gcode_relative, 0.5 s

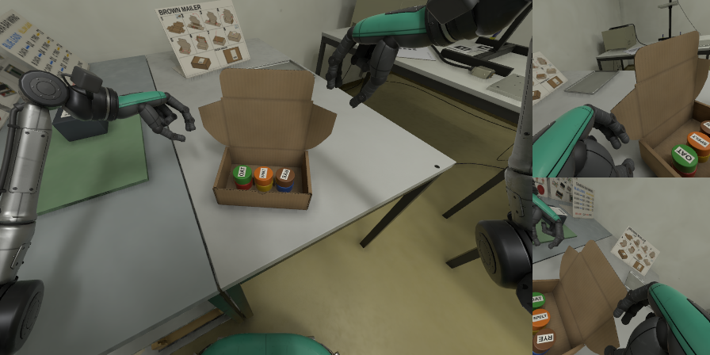R 542 -140 1010, 21 14 -97, 81 53 25, 36, tips 15 19 125, 24 72 126, 6 70 126, -10 40 66, -21 39 60. L 583 192 888, -1 -51 -86, -92 35 -20, 20, tips 16 -31 122, 23 -66 124, 6 -66 124, -10 -41 65, -22 -39 58. Base. Head 0 34. Camera 201 0 1173, 65 0 -76, 0 -100 0

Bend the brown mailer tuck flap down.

T1 G91 G1 X15.7 Y56.4 Z23.7 A1.0 B1.0 C-19.4 S21.7
T1 M100 (thumb) 0.0 4.2 -0.9
T1 M100 (index) -0.6 -4.1 -0.5
T1 M100 (middle) 0.0 -3.0 -0.7
T1 M100 (ring) 0.1 1.0 0.2
T2 G91 G1 X26.4 Y7.5 Z7.2 A-11.4 B8.6 C11.2 S34.9
T2 M100 (thumb) -0.4 8.9 2.3
T2 M100 (index) 0.6 -4.7 1.1
T2 M100 (middle) 0.0 -4.8 1.2
T2 M100 (ring) 0.0 0.2 1.6
T2 M100 (little) -0.1 -0.1 1.3
